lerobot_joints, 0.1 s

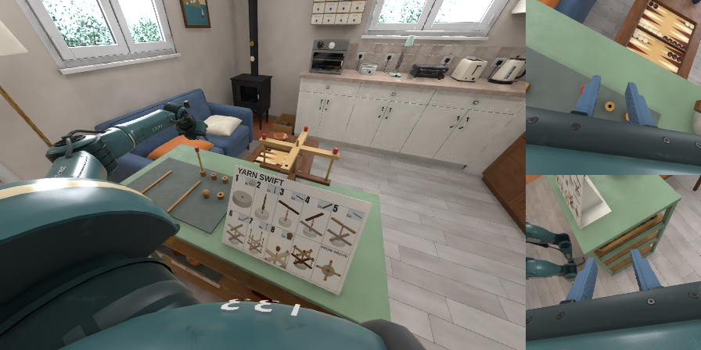R joints 65 64 -44 64 -62 99 -76, 500 -405 346, 12 73 -68, 99 -16 0, 48. L joints 57 73 -55 60 -107 49 13, 547 680 239, 58 28 -77, 43 -90 0, 36. Torso joints 434. Base. Head 34 40. Camera 100 47 621, 64 43 -64, 56 -83 0
{"right_j1.pos": 65.5, "right_j2.pos": 64.4, "right_j3.pos": -44.2, "right_j4.pos": 64.5, "right_j5.pos": -61.9, "right_j6.pos": 99.1, "right_j7.pos": -76.3, "right_grip.pos": 43, "left_j1.pos": 57.2, "left_j2.pos": 73.3, "left_j3.pos": -55.2, "left_j4.pos": 59.9, "left_j5.pos": -107.4, "left_j6.pos": 49.2, "left_j7.pos": 12.9, "left_grip.pos": 33, "t1.pos": 433.8, "forward.pos": 0.0, "left.pos": 0.0, "turn_left.pos": 0.0, "pan.pos": 33.8, "tilt.pos": 40.0}

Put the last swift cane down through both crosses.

{"right_j1.pos": 65.5, "right_j2.pos": 64.4, "right_j3.pos": -44.2, "right_j4.pos": 64.4, "right_j5.pos": -62.0, "right_j6.pos": 99.1, "right_j7.pos": -76.4, "right_grip.pos": 43, "left_j1.pos": 53.3, "left_j2.pos": 75.5, "left_j3.pos": -54.8, "left_j4.pos": 57.8, "left_j5.pos": -101.4, "left_j6.pos": 45.4, "left_j7.pos": 7.1, "left_grip.pos": 33, "t1.pos": 433.8, "forward.pos": 0.0, "left.pos": -0.1, "turn_left.pos": 0.0, "pan.pos": 33.7, "tilt.pos": 40.0}
